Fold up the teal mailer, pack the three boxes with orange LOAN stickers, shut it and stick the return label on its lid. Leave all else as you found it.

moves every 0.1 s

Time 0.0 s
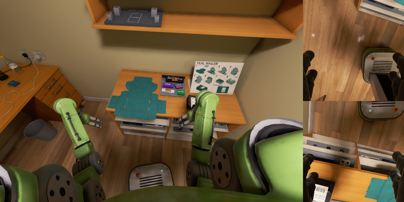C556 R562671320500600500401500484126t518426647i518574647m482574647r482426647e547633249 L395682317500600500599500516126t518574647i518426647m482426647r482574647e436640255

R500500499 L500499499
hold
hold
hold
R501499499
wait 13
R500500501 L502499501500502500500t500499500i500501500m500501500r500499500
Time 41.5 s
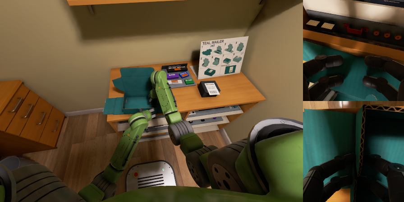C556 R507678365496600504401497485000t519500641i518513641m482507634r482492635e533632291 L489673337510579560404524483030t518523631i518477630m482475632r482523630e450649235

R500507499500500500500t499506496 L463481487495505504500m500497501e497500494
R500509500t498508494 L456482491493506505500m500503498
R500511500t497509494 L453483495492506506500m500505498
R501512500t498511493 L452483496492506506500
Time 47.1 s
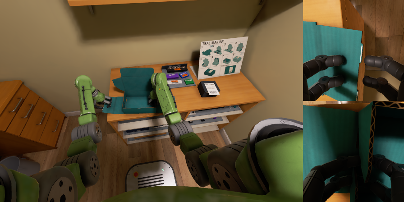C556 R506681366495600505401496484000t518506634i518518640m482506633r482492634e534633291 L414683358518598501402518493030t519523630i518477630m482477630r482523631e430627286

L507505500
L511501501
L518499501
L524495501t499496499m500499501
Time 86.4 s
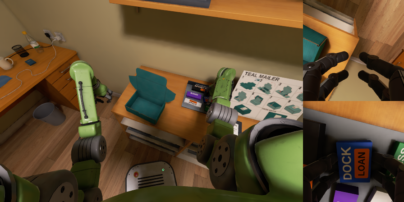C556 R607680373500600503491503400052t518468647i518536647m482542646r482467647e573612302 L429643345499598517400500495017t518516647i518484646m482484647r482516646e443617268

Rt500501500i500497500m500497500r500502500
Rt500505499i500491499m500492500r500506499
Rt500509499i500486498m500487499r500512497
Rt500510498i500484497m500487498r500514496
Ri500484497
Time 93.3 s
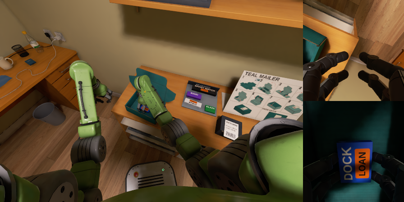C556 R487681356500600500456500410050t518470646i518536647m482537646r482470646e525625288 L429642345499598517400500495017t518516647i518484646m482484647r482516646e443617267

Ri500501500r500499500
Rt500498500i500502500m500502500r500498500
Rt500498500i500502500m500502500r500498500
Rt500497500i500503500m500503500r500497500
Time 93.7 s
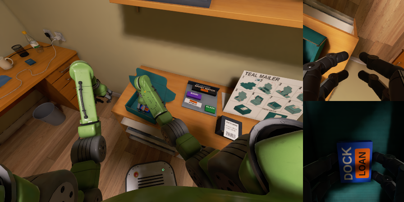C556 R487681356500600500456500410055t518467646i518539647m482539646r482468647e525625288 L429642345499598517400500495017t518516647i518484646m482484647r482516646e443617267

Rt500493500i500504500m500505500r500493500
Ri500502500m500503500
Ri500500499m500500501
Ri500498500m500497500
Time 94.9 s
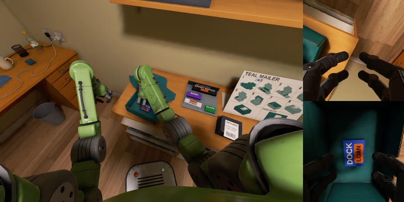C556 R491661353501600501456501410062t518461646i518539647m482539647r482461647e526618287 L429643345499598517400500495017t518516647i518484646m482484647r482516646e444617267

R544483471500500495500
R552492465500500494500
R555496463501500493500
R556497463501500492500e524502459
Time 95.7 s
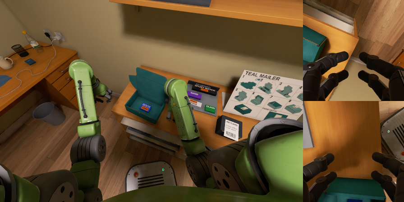C556 R538655328518598505457513411062t518461646i518539647m482539647r482461647e546619255 L429641346499598518400500495017t518516647i518484646m482484647r482516646e443616268

R560500512500500494500
R557502528500500495500
R553502539499499498500
R551503544499498501500
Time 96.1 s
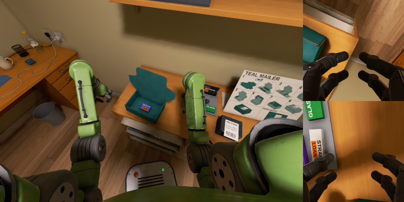C556 R562656341521598504458513410062t518461646i518539647m482539647r482461647e547619263 L429642346499598518400500495017t518516647i518484646m482484647r482516646e443616268

R550503545500498503500
R549503545500497505500
R548503546499497506500
R547504547500498506500
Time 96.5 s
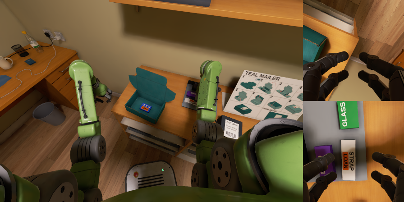C556 R582658361513599502460507408062t518461646i518539647m482539647r482461647e555616285 L429642345499598518400500495017t518516647i518484646m482484647r482516646e443616268

R547504547500498506500
R547503546500497506500
R543502541500497505500
R536502534501498504500
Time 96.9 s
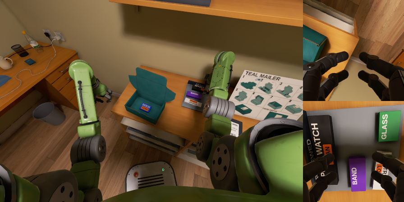C556 R600660380503600499463500407062t518461646i518539647m482539647r482461647e569607306 L429642345499598518400500495017t518516647i518484646m482484647r482516646e443616267

R530502530501499504500
R524500524501499503500
R513498513
R503499503
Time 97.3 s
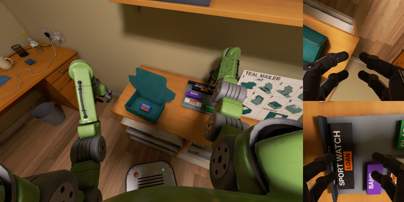C556 R608660388499600499464499407062t518461646i518539647m482539647r482461647e577596318 L429642345499598517400500495017t518516647i518484646m482484647r482516646e443616267

hold
hold
hold
hold
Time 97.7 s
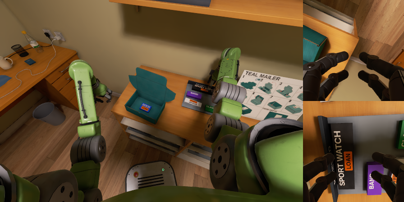C556 R609660389500600500464500407062t518461646i518539647m482539647r482461647e577596318 L429642345499598517400500495017t518516647i518484646m482484647r482516646e443616267

hold
R499498498
hold
hold
hold
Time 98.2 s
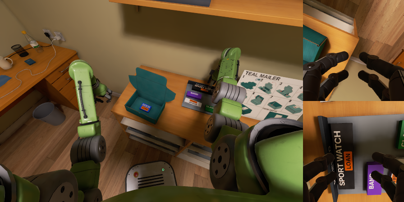C556 R609660388500600500464500407062t518461646i518539647m482539647r482461647e577596318 L429642345499598517400500495017t518516647i518484646m482484647r482516646e443616267

R498516499e500511502
R498533500
R498535500
R499523499
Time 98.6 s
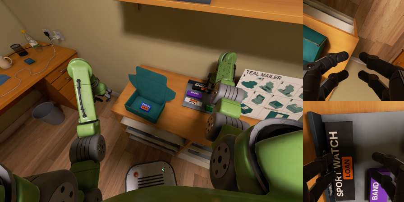C556 R608669389500600499464499407062t518461646i518539647m482539647r482461647e577599318 L429640345499598518400500495017t518516647i518484646m482484647r482516646e443615267

R496513491
R494503484
R492502479
R492501480
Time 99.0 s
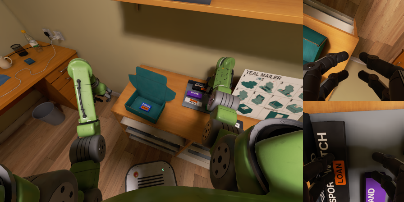C556 R607672384500600501464501407062t518461646i518539647m482539647r482458646e575607313 L429640345499598517400500495017t518516647i518484646m482484647r482516646e443615268

R495497487r500504500
R499494496499499500500
R504493509
R506495517r500500501
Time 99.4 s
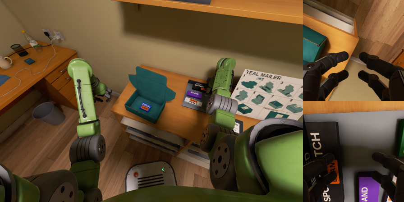C556 R606671383500600500465500406062t518461646i518539647m482539647r482461646e575607312 L429640345499598517400500495017t518516647i518484646m482484647r482516646e443615268

R503497512r500499500
hold
hold
hold
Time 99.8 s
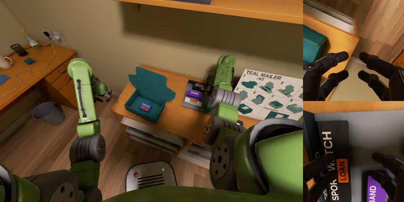C556 R607670386500600500465500406062t518461646i518539647m482539647r482461647e576603315 L429640345499598517400500495017t518516647i518484646m482484647r482516646e443615267

hold
hold
R500503500
R500505501
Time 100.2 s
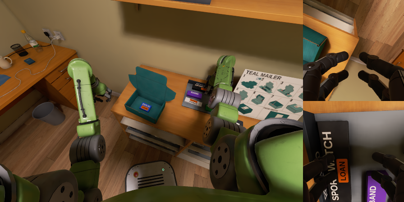C556 R607671387500600500465500406062t518461646i518539647m482539647r482460647e576603316 L429640345499598517400500495017t518516647i518484646m482484647r482516646e443615267

R500506502
R500506502
hold
hold
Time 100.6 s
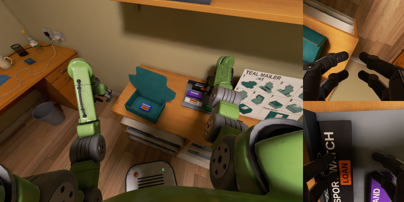C556 R608672389500600501465501406062t518461646i518539647m482539647r482464645e577603318 L429640345499598518400500495017t518516647i518484646m482484647r482516646e443615268

Rr500496501
Rr500495502
R499504497r500494502
R498505493r500493502
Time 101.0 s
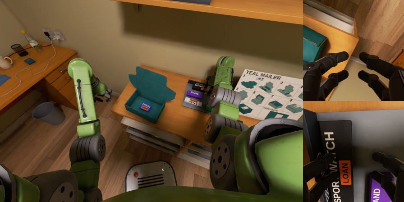C556 R608672388500600501465502406062t518461646i518539647m482539647r482463646e577603317 L429640345499598518400500495017t518516647i518484646m482484647r482516646e443615268

R496506489
R495506486r500494502
R495506485
R495506485
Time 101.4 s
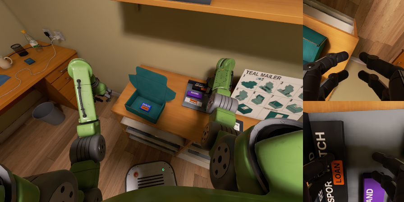C556 R607672384501600503465503406062t518461646i518539647m482539647r482449647e575608312 L429640345499598517400500495017t518516647i518484646m482484647r482516646e443615268

R495506486r500507501
R496506490r500513501
Rr500517500
R498505495r500520500
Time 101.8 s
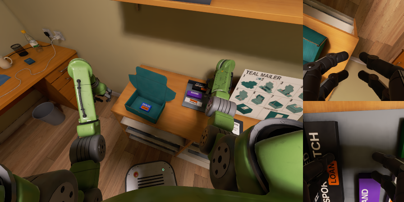C556 R606672382501600503465503406062t518461646i518539647m482539647r482448647e574611310 L429640345499598518400500495017t518516647i518484646m482484647r482516646e443615268

Rr500522499
R498504496t500495500i500505500m500505500r500516500
R499497498t500489500i500511500m500510500r500507500
R499489499t500485500i500516500m500515500r500496502
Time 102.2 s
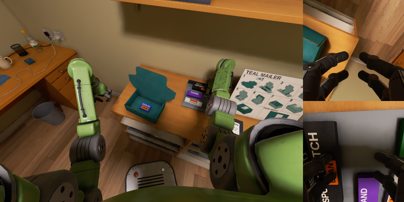C556 R605671382500600501465501406076t518454647i518545647m482545647r482461647e574610310 L429640345499598517400500495017t518516647i518484646m482484647r482516646e443615268

R500489501499500500500t500483500i500518500m500518500r500483501
R500493501501500500500t500485500i500516500m500516500r500478500
R500498501501500499500t500489500r500482499
R500499501501500499500
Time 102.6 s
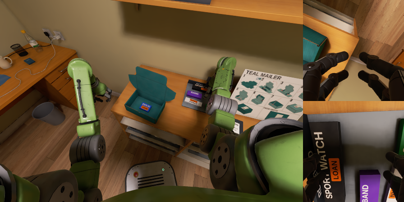C556 R606669383501600502465502406111t518436647i518563647m482563647r482439647e574608311 L429640345499598517400500495017t518516647i518484646m482484647r482516646e443615268

R500499501502500499500t500498500
Rt500501500
R500499500502500500500
R500499501
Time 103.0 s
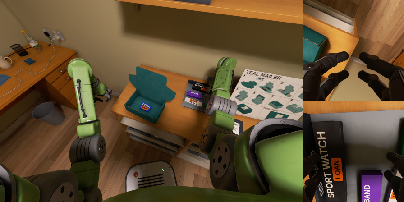C556 R606669384501600504465505406111t518436647i518564647m482563647r482437647e574609310 L429640345499598517400500495017t518516647i518484646m482484647r482516646e443615267

R500499501501500499500
R500499501502500499500
R499499501502500499500
R500499501502500499500
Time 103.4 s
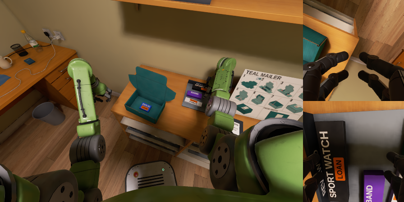C556 R606669385502600507465507407111t518436647i518564647m482563647r482437647e574610310 L429640345499598517400500495017t518516647i518484646m482484647r482516646e443615267

hold
R500499500501500500500
hold
hold
R499499499
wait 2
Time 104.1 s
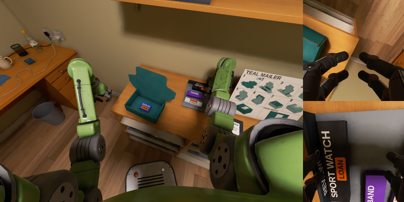C556 R607670385503600508465508407111t518436647i518564647m482563647r482437647e574611309 L429640345499598517400500495017t518516647i518484646m482484647r482516646e443615267

R500505500
R500510500
R500510500
R500508500
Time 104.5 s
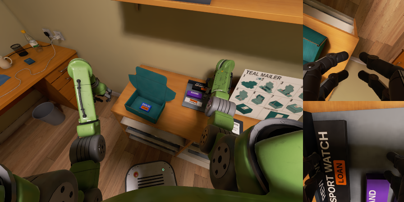C556 R607673386502600508465508407111t518436647i518564647m482563647r482437647e574611310 L429640345499598517400500495017t518516647i518484646m482484647r482516646e443615267

R499505499499500500500
R498502496
R497502492498500501500
R495501489497500501500
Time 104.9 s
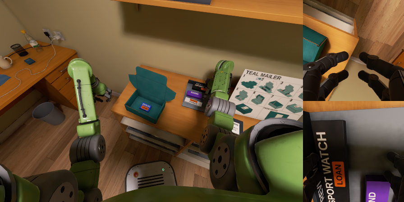C556 R607674385502600507465508407114t518434646i518564647m482563647r482434646e574612310 L429640345499598517400500495017t518516647i518484646m482484647r482516646e443615268

R494500486496500501500r500502500
R494499485496500502500t500503501r500504501
R494499485496500502500t500504501r500505501
R494499486496500502500r500506501
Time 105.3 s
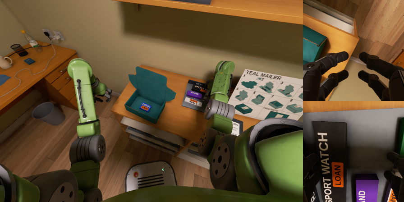C556 R605673380501600503465503406113t518434646i518564647m482563647r482433646e573613307 L429640345499598517400500495017t518516647i518484646m482484647r482516646e443615268

R496500490r500506501
Rt500503501r500506501
R499501497498500500500t500503501
hold
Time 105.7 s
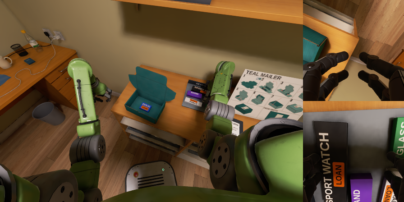C556 R604673378500600501465501406112t518436647i518564647m482563647r482435646e572613306 L429640345499598517400500495017t518516647i518484646m482484647r482516646e443615268

hold
R500499502499504501500t500504500i500499500m500498500r500507501
R502497506499507501500t500508500i500493500m500492500r500511501
R503498508499505500500t500499500i500490500m500489500r500514501
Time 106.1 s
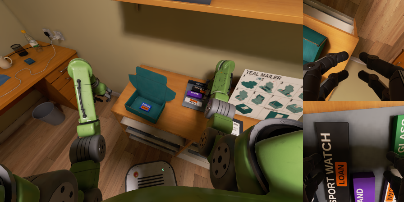C556 R604672379500600501462501408109t518438647i518563647m482563647r482439646e573612308 L429640345499598518400500495017t518516647i518484646m482484647r482516646e443615268

R503500507i500490499m500489500r500512500
R502502505i500490500m500489500r500512500
R501505503i500489500m500489500r500497500
R500507502i500488500m500489500r500494500
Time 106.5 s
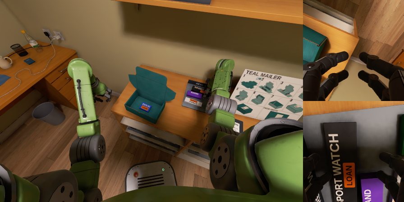C556 R606673382500600500459500409099t518436647i518551647m482549647r482452646e574609311 L429640345499598517400500495017t518516647i518484646m482484647r482516646e443615267

R500508501i500489500m500490500
R501504502i500496500m500495500
R501503502i500495500m500496500
R500501502t500519500i500485497m500485497r500518500
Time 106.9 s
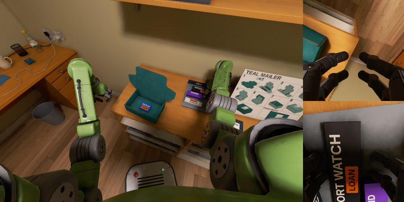C556 R606677384500600500459500409089t518436647i518541647m482539647r482445646e575609313 L429640345499598517400500495017t518516647i518484646m482484647r482516646e443615267

R500500502t500510500i500498500m500498500r500503500
R500499502t500512499i500501500r500506500
R500499502t500509499r500504500
R501499502t500514500i500502500r500507500
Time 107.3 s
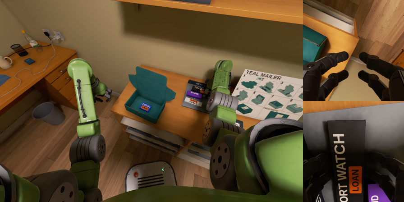C556 R606677385500600500459500409070t518451646i518537646m482536647r482453647e576607314 L429640345499598517400500495017t518516647i518484646m482484647r482516646e443615267

R501499501t500504500i500495500m500496499r500505500
R500498502t500514499i500478496m500479495r500522497
R500498502t500524495i500465489m500465489r500536491
R500498501t500524495i500471491m500472491r500534491
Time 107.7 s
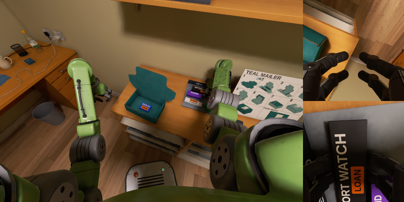C556 R607677386500600500459500409048t518463646i518527645m482527645r482465646e576605316 L429640345499598517400500495017t518516647i518484646m482484647r482516646e443615267

Rt500498501i500514502m500513502r500497501
Rt500496501i500517502m500516502r500495501
Ri500518502m500517502r500494501
Ri500509500m500508501r500496500
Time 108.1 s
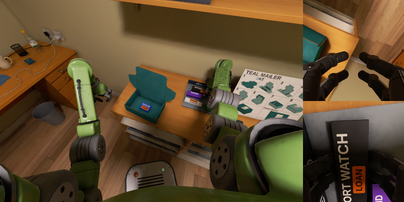C556 R607677387500600500459500409057t518463647i518536647m482536647r482464647e576605316 L429640345499598517400500495017t518516647i518484646m482484647r482516646e443615267

R499499499i500499500m500499500r500499500
Rt500505500m500495500r500505500
Ri500495500
Rt500505500i500495500m500495500r500505500
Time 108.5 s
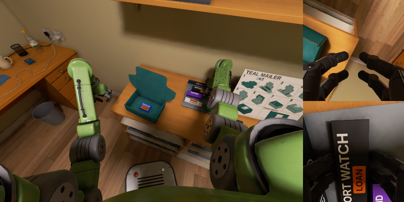C556 R607677387500600500459500409059t518464647i518539647m482538647r482463647e576605316 L429640345499598517400500495017t518516647i518484646m482484647r482516646e443615267

Rt500506500i500495500m500495500r500505500
Rt500501500i500495500m500495500r500506500
Ri500495500m500495500
Ri500495500m500494500r500506500
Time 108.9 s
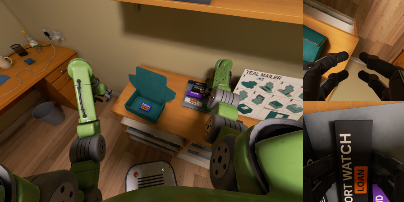C556 R607677387500600500459500409050t518468647i518534647m482533647r482469647e576605316 L429640345499598517400500495017t518516647i518484646m482484647r482516646e443615267

Ri500499500m500499500r500501500
Rt500506498i500494498m500493498r500508498
Rt500511498i500487497m500487497r500514496
Rt500514497i500482495m500482495r500520494
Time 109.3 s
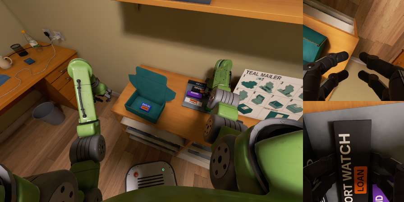C556 R607677387500600500459500409045t518471646i518531646m482532647r482471647e576605316 L429640345499598517400500495017t518516647i518484646m482484647r482516646e443615267

hold
Rt500511497m500482495r500518495
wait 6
R499494498
R499484498
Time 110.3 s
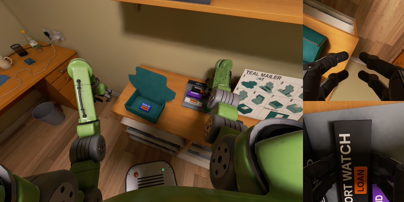C556 R607676387500600500459500409044t518471646i518531646m482531646r482471646e576605316 L429640345499598517400500495017t518516647i518484646m482484647r482516646e443615267

R499471499
R498459497
R492455491500499499500e494506494 Le500499502
R479463478500497496500
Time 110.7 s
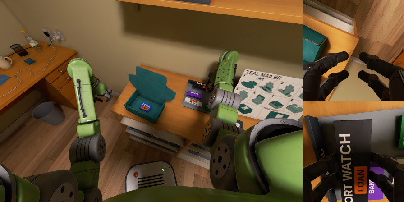C556 R606660385501600501459501409044t518471646i518531646m482531646r482471646e575604314 L429639345499598517400500495017t518516647i518484646m482484647r482516646e443614267

R467475465500496494500
R460485456500495493500
R456493453500494493500
R455496452500494493500
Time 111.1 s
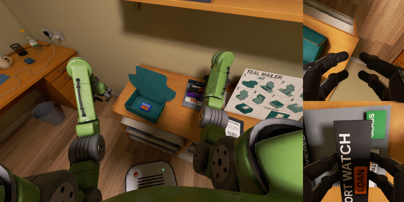C556 R593653371510599503465506406044t518471646i518531646m482531646r482471646e562615296 L429639345499598517400500495017t518516647i518484646m482484647r482516646e443613267

R456496452499494493500
R457497453499494492500
R456497453499494493500e477503450
R455497454500496496500
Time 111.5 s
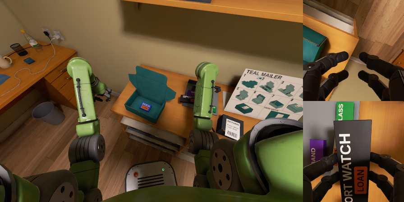C556 R572652348523597506476512404044t518471646i518531646m482531646r482471646e550621274 L429639345499598517400500495017t518516647i518484646m482484647r482516646e443614268

R455498454501498498500
R455500455503501501500
R453500460504503505500
R449502468503504507500
